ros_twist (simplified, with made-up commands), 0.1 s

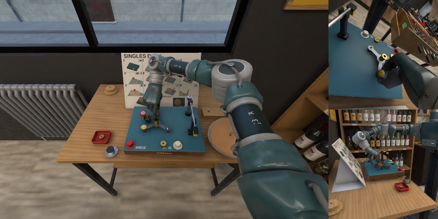R 568 -103 883, -1 -1 -100, -85 52 0, 11, tips 14 28 124, 15 65 125, 7 45 63, -10 43 56, -22 42 51. Base. Camera 133 -24 1345, 68 -18 -71, -26 -97 0

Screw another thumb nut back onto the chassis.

twist: {linear: {x: -0.004, y: -0.004, z: 0.004}, angular: {x: 0.01, y: 0.00, z: 1.76}}
gripper: {position: 0.013}
thumb: {thumb_x: -0.001, thumb_y: -0.011, thumb_z: 0.000}
index: {index_x: -0.001, index_y: 0.010, index_z: 0.000}
middle: {middle_x: 0.000, middle_y: 0.000, middle_z: 0.000}
ring: {ring_x: 0.000, ring_y: 0.000, ring_z: 0.000}
little: {little_x: 0.000, little_y: 0.000, little_z: 0.000}
cmd_vel: {linear: {x: 0.000, y: 0.000}, angular: {z: 0.00}}
